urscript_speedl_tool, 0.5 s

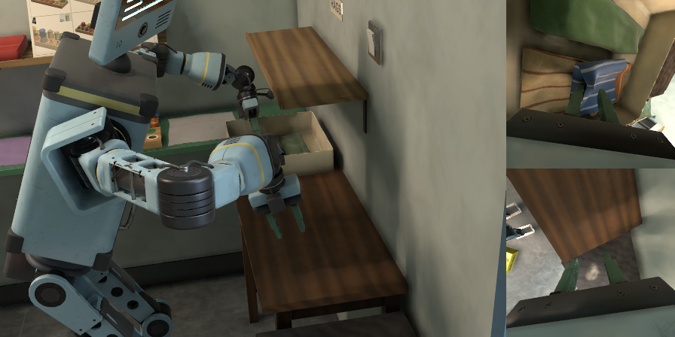R 20 823 1315, 27 96 3, 96 -27 -3, 44. L -56 934 2079, 18 83 -53, 8 -55 -83, 27. Base. Camera 994, -3 45 89, 100 8 0

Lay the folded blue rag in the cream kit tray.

speedl(in_tool([0.000, 0.000, 0.000, 0.00, 0.00, 0.00]), a=5) # right
rq_move(153) # right
speedl(in_tool([0.001, -0.010, -0.024, 0.03, 0.00, 0.01]), a=5) # left
rq_move(186) # left
set_base([0.000, 0.000, 0.000])
